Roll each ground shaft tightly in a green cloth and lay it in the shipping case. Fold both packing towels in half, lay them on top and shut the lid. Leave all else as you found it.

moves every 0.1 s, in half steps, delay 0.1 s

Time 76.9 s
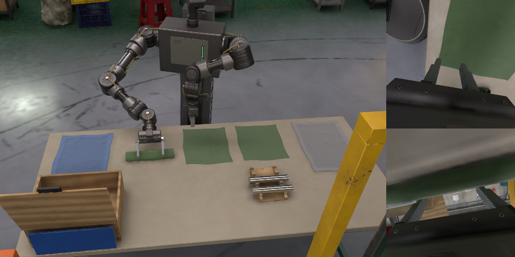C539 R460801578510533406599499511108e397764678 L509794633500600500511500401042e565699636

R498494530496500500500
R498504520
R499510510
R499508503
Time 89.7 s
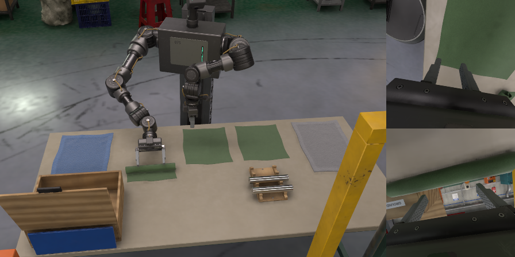C539 R462798560510531406599499511108e408762670 L509794631500600500511500401042e564699634

R503500519 B510500500
R505500523 B511500500
R507500526 B512500500
R506500527 B513500500
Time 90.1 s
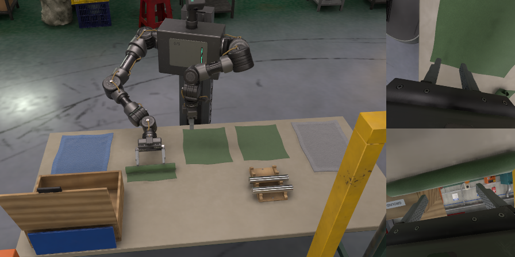C539 R462798560511531406599499511108e405763667 L508794627500600500511500401042e563699630

R507500529 B514500500
R508500531 B515500500
R508500531 B516500500
R508498535 B516500500
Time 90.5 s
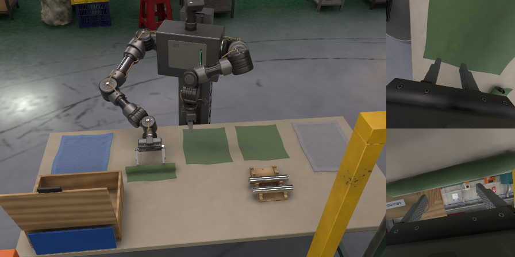C539 R462798560510531406599499511108e401763663 L506794621500600500511500401042e562699624

R507502533 B516500500
R509500537 B517500500
R508500535 B517500500
R508500535 B517500500
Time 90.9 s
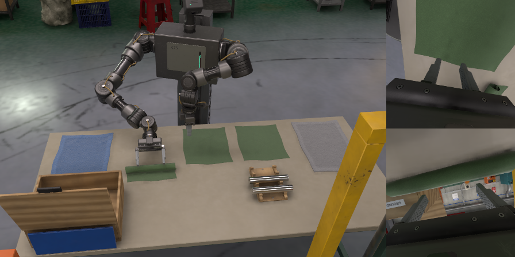C539 R462798560510531406599499511108e396764658 L505794614500600500511500401042e561699617

R508500535 B517500500
R508500535 B516500500
R507500533 B516500500
R507500533 B516500500
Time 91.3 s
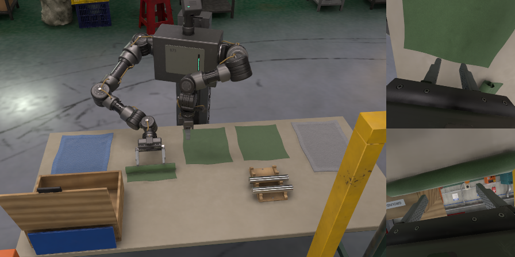C539 R462798560510531406599499511108e392764652 L503794607500600500511500401042e559699610

R509500532 B515500500
R507500529 B514500500
R507498529 B514500499
R506498527 B513500499
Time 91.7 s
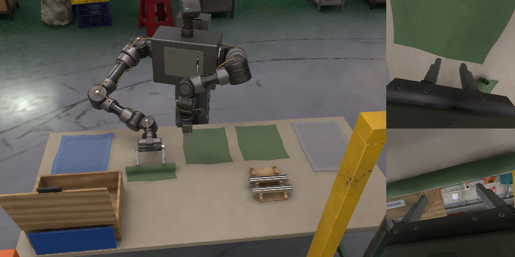C539 R462798560511531406599499511108e389765647 L502794601500600500511500401042e558699604

R506500525 B512500500
R505500523 B511500500
R507498522 B510500500
R505500518 B508500500
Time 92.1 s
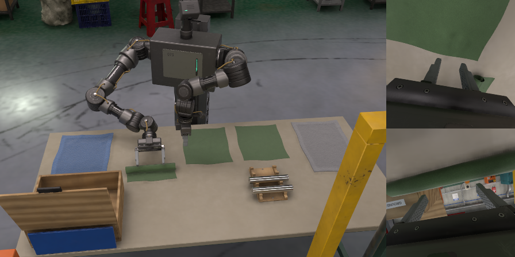C539 R462798559510531406599499511108e388764642 L500794595500600500511500401042e556699599

R504500514 B507500500
R503500512 B506500500
R504498510 B504500500
R502500506 B502500500
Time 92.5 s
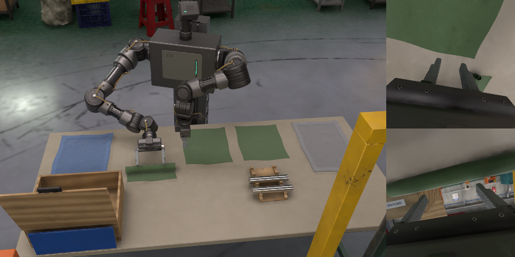C539 R462798559510531406599499511108e387764638 L500794592500600500511500401042e556699595

R500498504
hold
hold
hold
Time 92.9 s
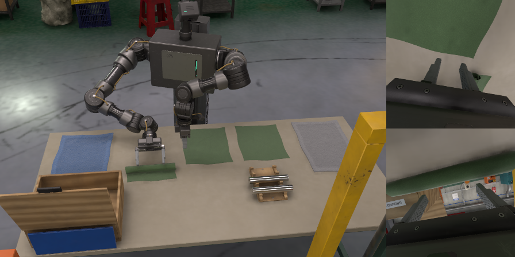C539 R462798560510531406599499511108e387764638 L500794592500600500511500401042e556699595

R500502500
hold
R503506501
R503508501
R503508501
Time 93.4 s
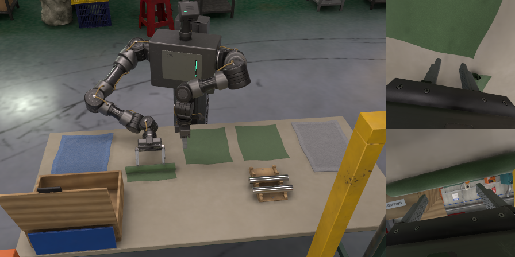C539 R462799560510531406599499511108e387764638 L500794592500600500511500401042e556699595

R501508502498500501500
R501506502
R501504502
hold
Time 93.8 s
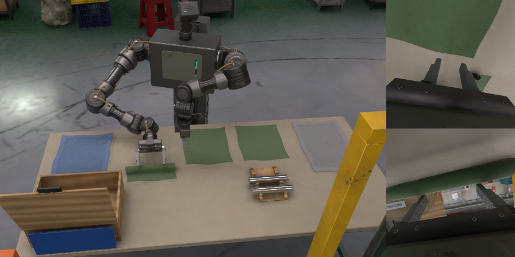C539 R462800560510531405599500511108e388765637 L500794592500600500511500401042e556699595

R500502500
hold
R500500500
hold
R500500500
R500504500
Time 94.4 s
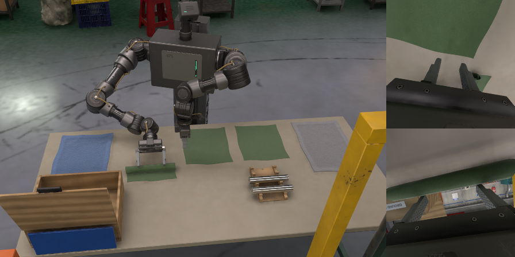C539 R462801560510531405599500511108e388765637 L500794592500600500511500401042e556699595

R500506500
R500508500
R500508500
R501510497
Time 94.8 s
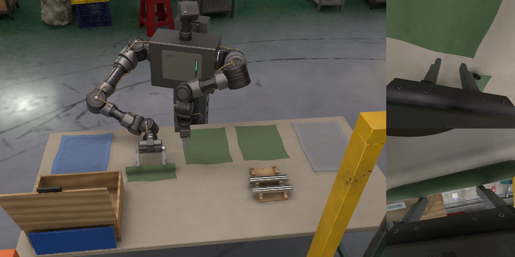C539 R462801560510530405599500511108e389765637 L500794592500600500511500401042e556699595

R500510493
R502510489504500500500
R502510485
R503510482
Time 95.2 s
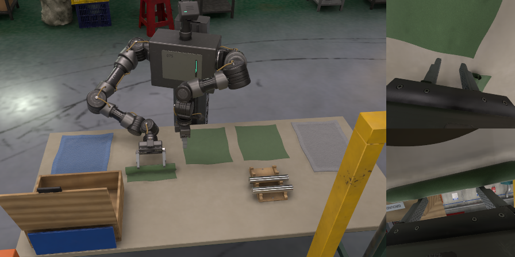C539 R463802558510531405599501511108e389765637 L500794592500600500511500401042e556699595

R503510482
R503510482504500500500
R502510480
R502508480
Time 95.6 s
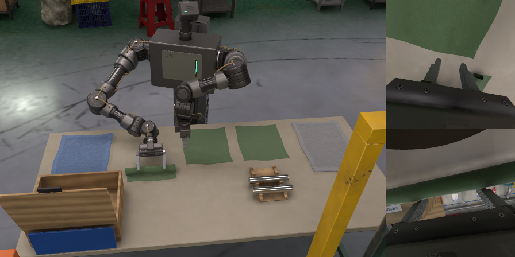C539 R463802554510532406599501511108e390766637 L500794592500600500511500401042e556699595

R502508480503500498500
R502510480
R502510480
R502508480504500500500
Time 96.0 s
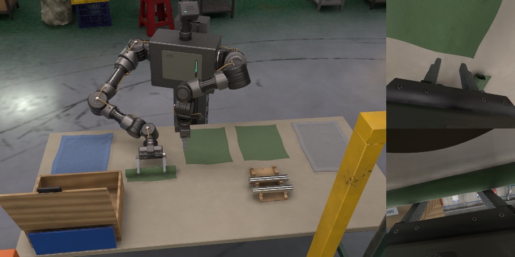C539 R464803550510533406599501511108e391767637 L500794592500600500511500401042e556699595

R502510480
R502510480
R502508480
R502508480502500499500
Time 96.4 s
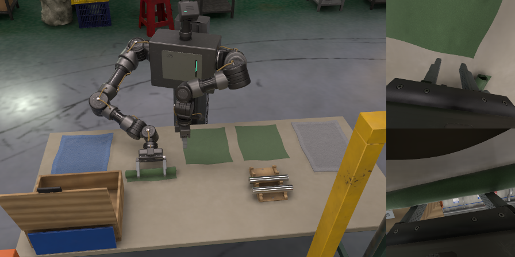C539 R464804546510534407599501511108e393768636 L500794592500600500511500401042e556699595

R502508480
R502508480503500501500
R502510480
R502508480
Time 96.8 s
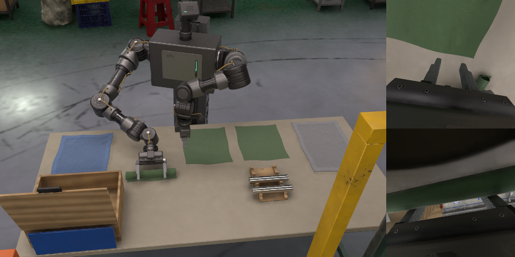C539 R464804542510535407599501511108e395768635 L500794592500600500511500401042e556699595

R502508480502500499500
R500508481
R501508483502500499500
R501508487503500501500
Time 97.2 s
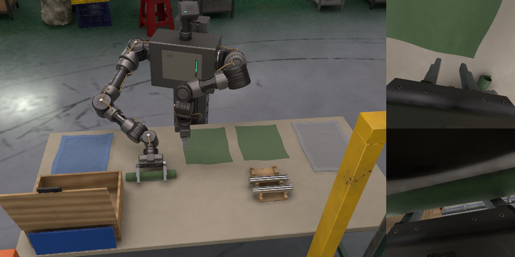C539 R465805538510536407599500511108e398768634 L500794592500600500511500401042e556699595

R501506490
R500506493
hold
R499506498
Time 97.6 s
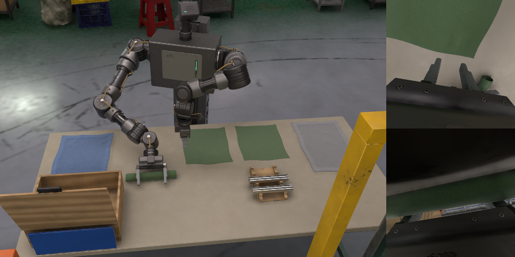C539 R465806536510537408599501511108e400768633 L500794592500600500511500401042e556699595

hold
hold
R499494503
R499486506
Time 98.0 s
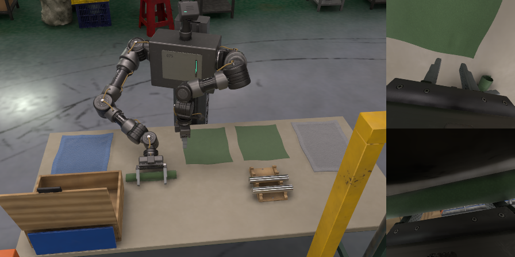C539 R465806536510537408599501511108e400768633 L500794592500600500511500401042e556699595

R497472507501500497500
R498464508504502495497
R499466510511506491500
R502478511517510486500
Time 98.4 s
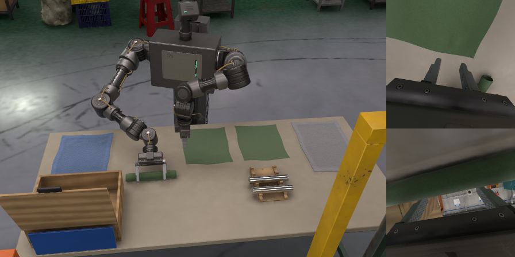C539 R465800537510539408600498510105e398767633 L500794592500600500511500401042e556699595

R500484512523514483495
R500484512526516481489
R499482513526516481500
R498482515527516483495
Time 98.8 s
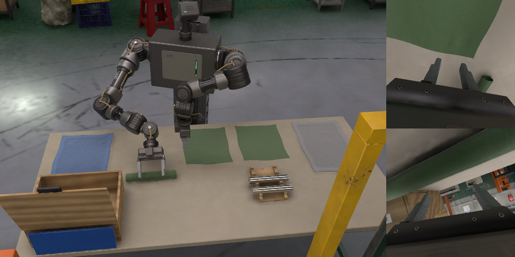C539 R465797540507552415599486499094e401771634 L500794592500600500511500401042e556699595

R498484515529516482500
R500486514528516480495
R500490514528516480500
R500490514526516481495
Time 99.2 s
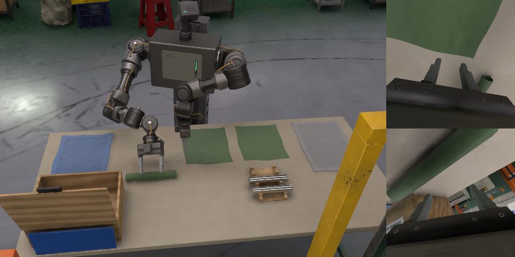C539 R464794543506566425595474485084e412776632 L500794592500600500511500401042e556699595

R501492513527516483500
R502490511523518483497e595502489
R502492511519524485500e627532509
R499506513520528487497e622536520
